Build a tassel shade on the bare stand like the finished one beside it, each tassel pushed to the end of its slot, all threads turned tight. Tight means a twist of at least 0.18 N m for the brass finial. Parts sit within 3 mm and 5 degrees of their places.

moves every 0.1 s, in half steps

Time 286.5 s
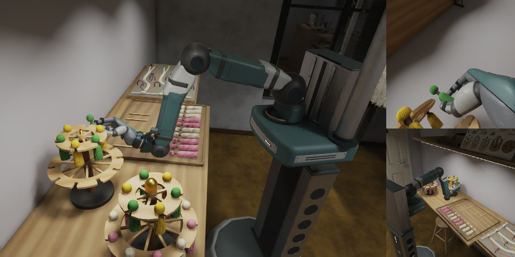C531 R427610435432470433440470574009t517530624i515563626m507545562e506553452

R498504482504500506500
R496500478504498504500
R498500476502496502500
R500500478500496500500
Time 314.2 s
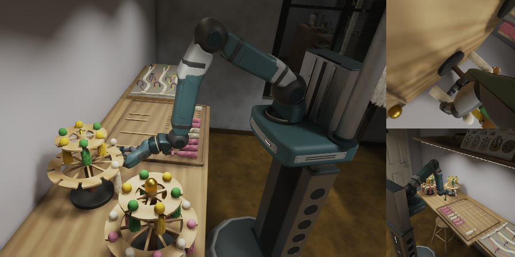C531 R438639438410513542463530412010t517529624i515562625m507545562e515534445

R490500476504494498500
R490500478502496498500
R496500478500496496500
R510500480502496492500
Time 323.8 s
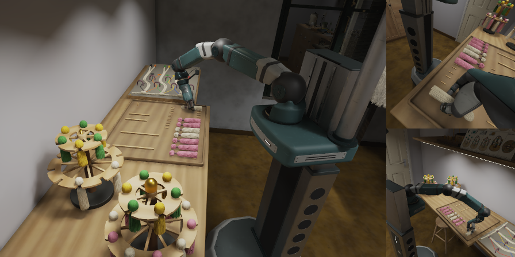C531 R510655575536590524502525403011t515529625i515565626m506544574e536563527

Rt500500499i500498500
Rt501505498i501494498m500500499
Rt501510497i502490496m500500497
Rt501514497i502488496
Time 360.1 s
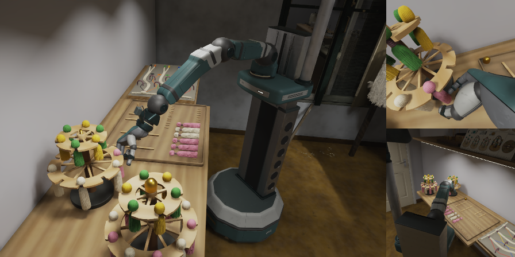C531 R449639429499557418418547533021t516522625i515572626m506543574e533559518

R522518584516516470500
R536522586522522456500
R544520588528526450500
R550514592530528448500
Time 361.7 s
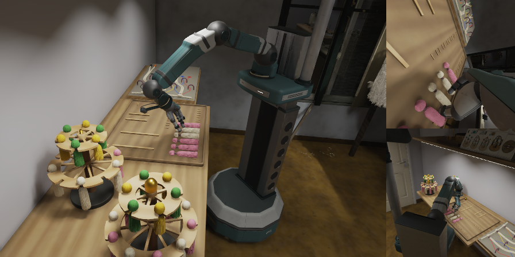C531 R496644502548584476530510595021t516522625i515572626m506543574e528548529

R522502522518508484500
hold
hold
hold
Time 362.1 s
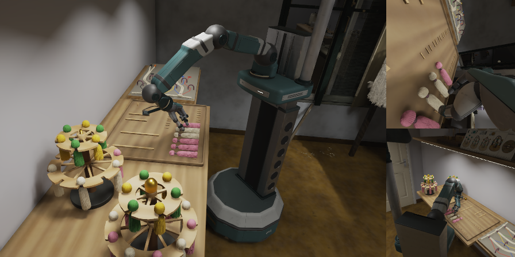C531 R499644505553583481534500594021t516522625i515572626m506543574e527551529

hold
hold
R504512498500498500500t499502500i500498500
R510524494
R516534492500496500500
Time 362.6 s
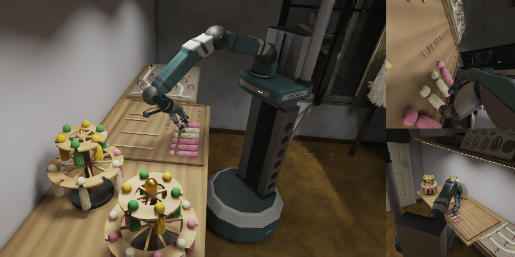C531 R500647505553583482533500595019t515523625i515571626m506543574e527552528

R518538492
R518536494500496502500
R514528496
R510518498500498500500
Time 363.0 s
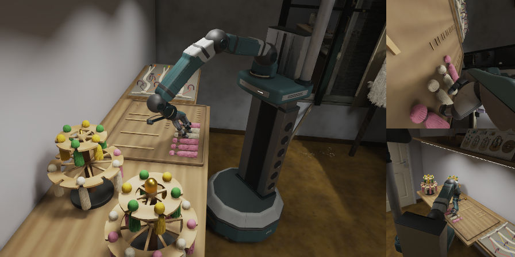C531 R504654503553583483530500595018t515524624i515570626m506543574e528555526

R506512498
hold
hold
hold
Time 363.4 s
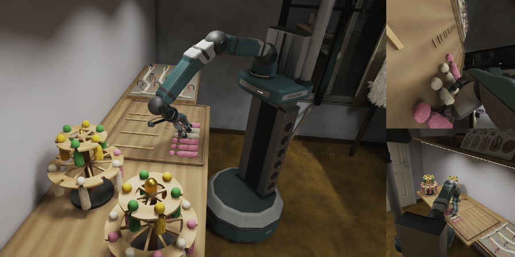C531 R505655503554583484530500595018t515524624i515570626m506543574e528556525

R500500500t500505500i500493500
hold
Rt500505500i500493500
Rt500505500i500493500
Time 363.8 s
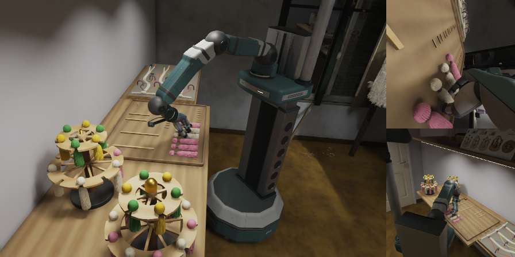C531 R505655503553583484530500595011t515528625i515565626m506543574e528556525

Rt501503499i501494498
Rt501508498i502490497m500500498
Rt501513496i502486495m500500497
hold
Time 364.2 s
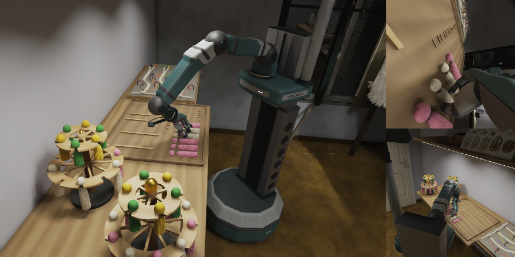C531 R505655503553583484530500595010t515529624i515563626m506544572e528556525

Rt502515496i502486496m500500497
Rm500500497
Rm500500497
hold
Rm500500497
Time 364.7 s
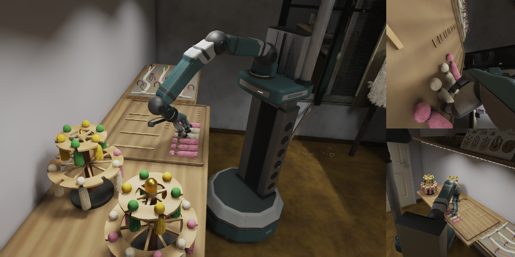C531 R505655503554583484530500595009t515529624i516563626m506544568e528556525

R500494500
R500482500
R494464494492496504500m500500497
R482444484482492510500
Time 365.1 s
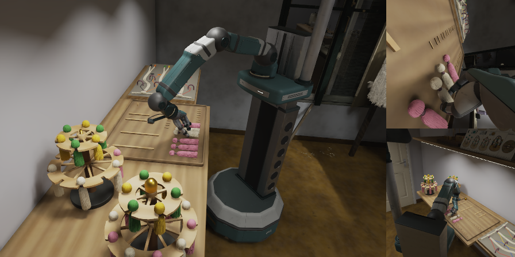C531 R504650502552583481528504596009t516529624i516563626m506544565e529552526

R464440468470486518500
R448452452460480526500m500501498
R436470442454474532500
R430486438454472534500
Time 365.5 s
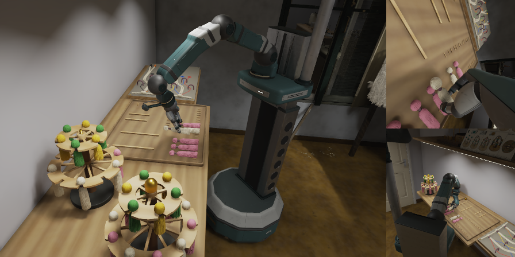C531 R492642491540584465509535593010t516529624i516563626m506545563e533541528

R426496436456470538500
R424500436458468540500
R424498434460468542500
R424496434464468544500
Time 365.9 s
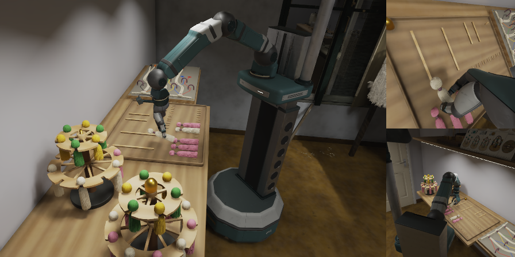C531 R476641477528581448476558578010t516529624i516563626m506545563e534538529

R424492436466468546500
R424488436468468548500
R426482438470468550500
R430480440472468552500
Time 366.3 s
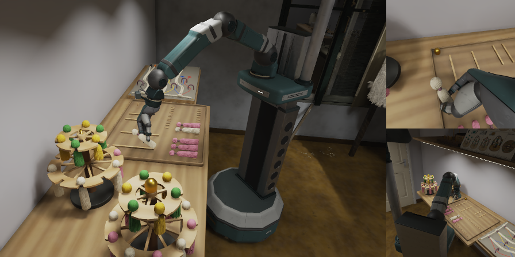C531 R460638464515576436440558555010t516529624i516563626m506545563e534538529

R434482444476470554500
R436486446478472554500
R438498448480472556500
R440516446482474558500
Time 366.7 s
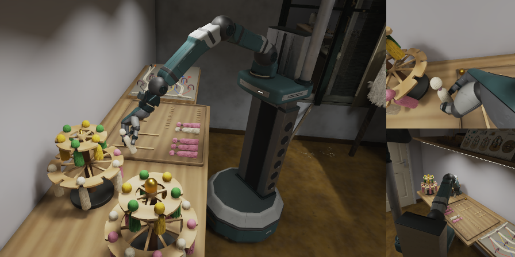C531 R447635452502569428412536532010t516529624i516563626m506545563e533542527

R450526446486480548500
R462522450490488530500
R474510462494494516500
R488504482
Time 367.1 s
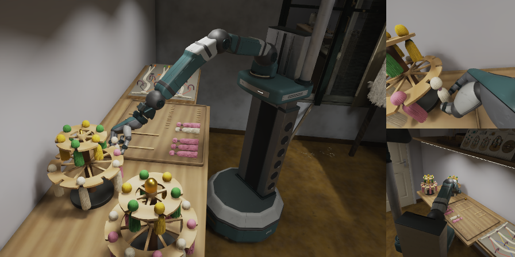C531 R439638442495564424405519523010t516529624i516563626m506545563e530554524

hold
R500502502
hold
hold
R498500496498502496500
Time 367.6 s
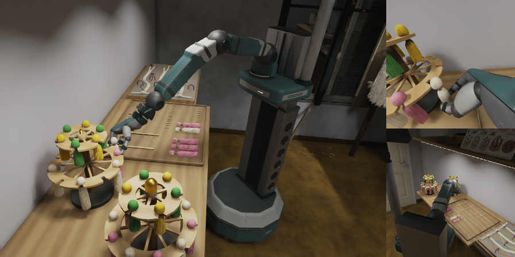C531 R439638442495564423404519523010t516529624i516563626m506545563e530555524

R494500490498504492500
R492500482498504492500
R490500480
R490500478500500498500
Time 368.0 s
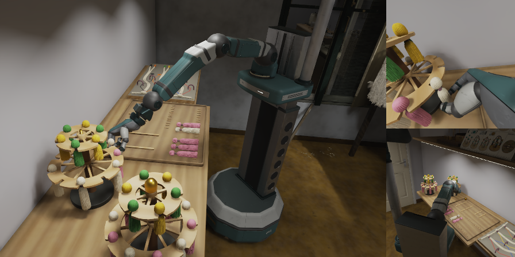C531 R438638439496563423406524525010t516529624i516563626m506545563e529559522

R490500478
R494500478
R498500480498500498500t500513496
R508500484496502496500
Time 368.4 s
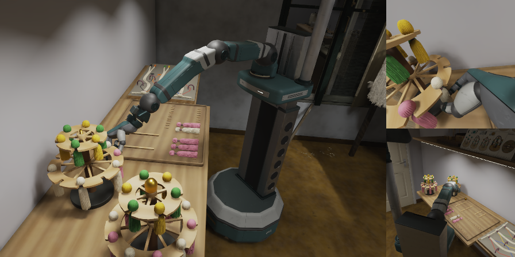C531 R437639435497563423406525524010t516529624i516563626m506545563e529565521

R518500486494504494500
R524500484492506492500
R526500482492506492500
R524500480492506494500
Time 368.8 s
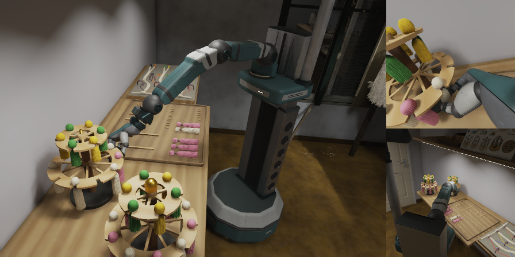C531 R441639431497559420409531526009t515529624i516563626m506545563e531563519

R522502480490506494500
R520504480490506494500
R520502478490504494500
R516502480492504496500
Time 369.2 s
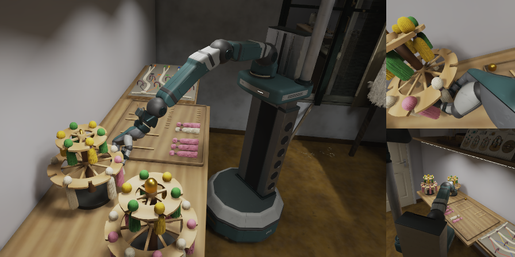C531 R445639427496554416411537527009t515529624i516563626m506545563e533562517

R512502486494502498500
R506502494
hold
hold
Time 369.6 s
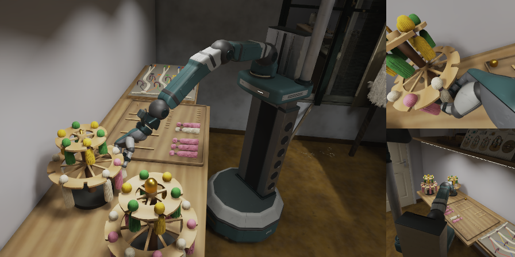C531 R447639425496551414411538527010t515529624i516563626m506545563e533563517

Rt501511497i502487496
Rt500505499i500495499
Rt500499500i500501500
Rt500497500i500503500
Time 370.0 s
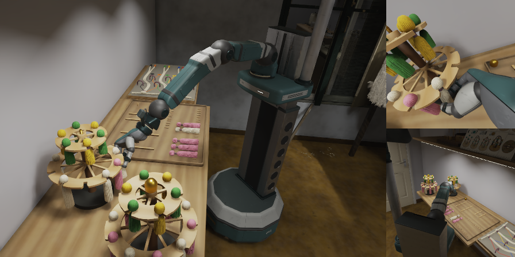C531 R447639425496551414411538527011t515529624i515564626m506545563e533563517

Rt500495500i500504500
Rt500492500i500509499m500499504
Rt500495500i500507499m500499506
Rt500498500i500504499m500500507
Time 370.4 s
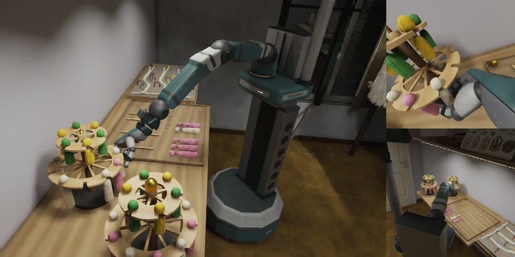C531 R447639425496551414411538527021t515522624i516571625m506544566e533563517

Rm500500506
Rm500500505
Ri499499500m500499504
hold
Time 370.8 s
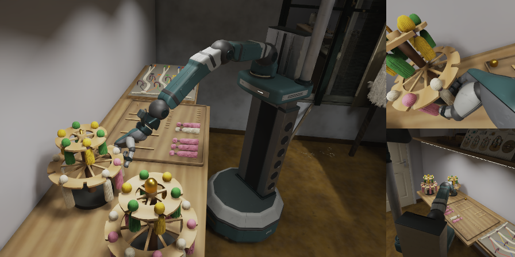C531 R447639425496551414411538527021t515522624i515572625m506544573e533563517

Ri500499500
hold
R500500510500502500500
R500500522
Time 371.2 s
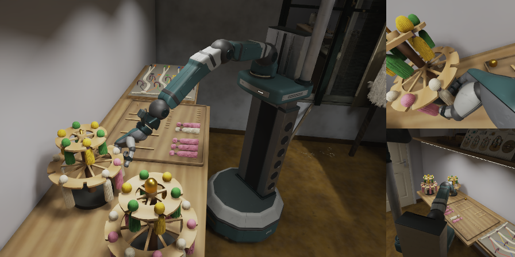C531 R447639426496551414412538527020t515522624i515571625m506543574e533562517

R502502546502506496500
R504504566504508492500
R508512584510512482500
R512518596516516470500
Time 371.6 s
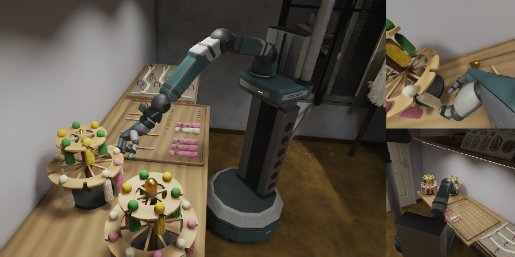C531 R448641441494556417417544535020t515522624i515571625m506543574e532553521

R516520604522520460500
R522518606524520456500
R530514606524520456500
R536508606524522458500
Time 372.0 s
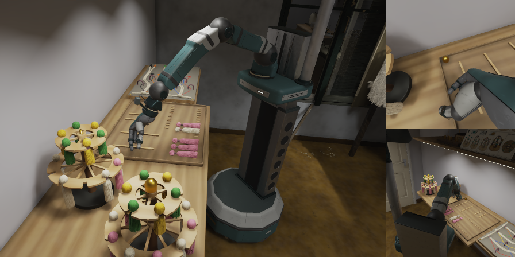C531 R453645463501569427440558554020t515522624i515571625m506543574e531543528

R540504606524522458500
R544500604524520458500
R548498602524520458500
R552496600524522458500
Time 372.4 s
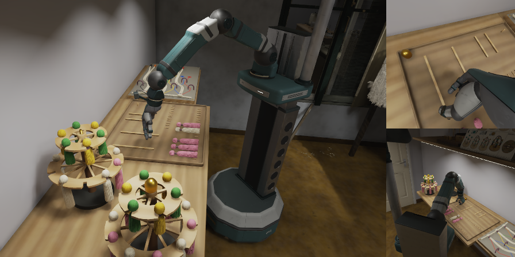C531 R463645484512578438467562571020t515522624i515571625m506543574e531536534

R556498596524522458500
R560498594524520460500
R562498592524520460500
R566498590524522458500
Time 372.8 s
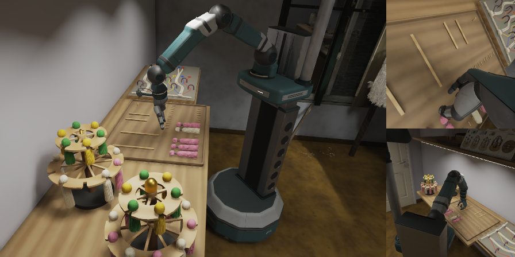C531 R476645504525582448496554584020t515522624i515571625m506543574e530532540

R568498586526522458500
R572498584526522458500
R574500582526522456500
R574502580526520456500
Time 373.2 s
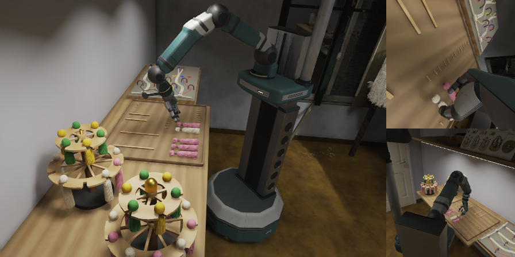C531 R491645522541580457523536590020t515522624i515571625m506543574e528532544

R564502564522518462500
R550502548518514470500
R530500526512508480500
hold
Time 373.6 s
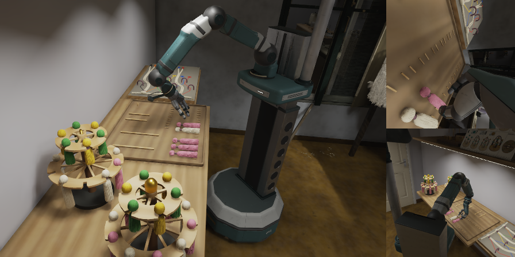C531 R500645531552576462536521591020t515522624i515571625m506543574e525535547

hold
hold
hold
hold
R506510496500498500500
